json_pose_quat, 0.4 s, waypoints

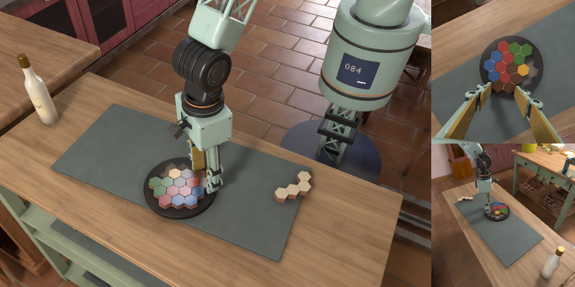R 823 -222 48, 0 0 -100, -53 -85 0, 69. Camera 1307 82 787, -59 -33 -74, -49 87 0
{"arm": {"position": [0.823, -0.222, 0.048], "rotation": [0.000, -0.962, 0.273, 0.000], "gripper": 0.069}}

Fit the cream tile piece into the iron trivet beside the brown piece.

{"arm": {"position": [0.821, -0.217, 0.077], "rotation": [0.000, -0.957, 0.290, 0.000]}}
